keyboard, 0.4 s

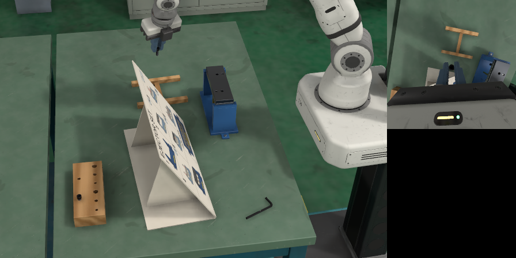R -99 1103 1643, -15 95 27, 87 0 49, 12. Base. Camera 2195, 1 66 75, 100 -1 0

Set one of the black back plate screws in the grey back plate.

> d89 f29 w16 e17 x12
